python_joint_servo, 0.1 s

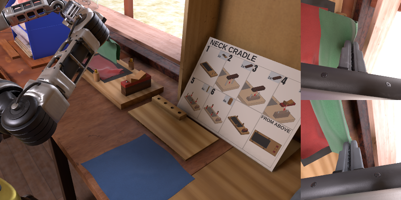R joints 114 -5 -112 58 -103 69 -4, 644 27 1095, 72 -13 -69, 64 -25 72, 2. L joints 96 30 -81 67 -113 61 112, 702 173 1096, 72 -13 -68, 64 -26 73, 2. Torso joints 391. Base. Camera -228 -685 1517, 72 41 -56, 50 -87 1
right.servo_j([1.987, -0.088, -1.951, 1.012, -1.796, 1.208, -0.072])
right.gripper.move(0.002)
left.servo_j([1.669, 0.522, -1.411, 1.165, -1.968, 1.066, 1.963])
left.gripper.move(0.002)
torso.move(0.391)
base.move(0.000, 0.000, 0.000)

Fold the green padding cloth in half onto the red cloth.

right.servo_j([1.956, -0.093, -1.989, 0.980, -1.860, 1.147, -0.056])
right.gripper.move(0.005)
left.servo_j([1.653, 0.485, -1.443, 1.102, -2.000, 0.961, 1.979])
left.gripper.move(0.005)
